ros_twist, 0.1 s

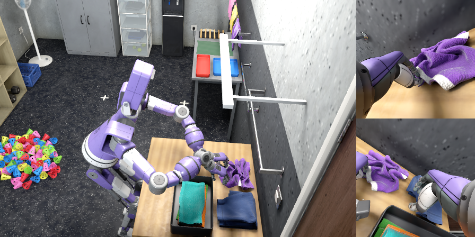R 632 -177 915, 4 0 -100, 100 -2 4, 38, tips 15 20 124, 21 74 125, 4 74 125, -12 74 122. L 677 27 804, 35 14 -93, -86 -34 -38, 4, tips 15 -38 124, 21 -56 125, 4 -57 125, -13 -57 122. Base. Camera 473 -1353 2391, -6 75 -66, 100 10 2

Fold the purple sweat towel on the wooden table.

right_twist: {linear: {x: 0.000, y: 0.000, z: 0.000}, angular: {x: 0.00, y: 0.00, z: 0.00}}
right_gripper: {position: 0.038}
right_thumb: {thumb_x: 0.000, thumb_y: 0.000, thumb_z: 0.000}
right_index: {index_x: 0.000, index_y: 0.000, index_z: 0.000}
right_middle: {middle_x: 0.000, middle_y: 0.000, middle_z: 0.000}
right_ring: {ring_x: 0.000, ring_y: 0.000, ring_z: 0.000}
left_twist: {linear: {x: 0.001, y: -0.006, z: -0.021}, angular: {x: 0.00, y: 0.00, z: 0.00}}
left_gripper: {position: 0.004}
left_thumb: {thumb_x: 0.000, thumb_y: 0.000, thumb_z: 0.000}
left_index: {index_x: 0.000, index_y: 0.000, index_z: 0.000}
left_middle: {middle_x: 0.000, middle_y: 0.000, middle_z: 0.000}
left_ring: {ring_x: 0.000, ring_y: 0.000, ring_z: 0.000}
cmd_vel: {linear: {x: 0.000, y: 0.000}, angular: {z: 0.00}}
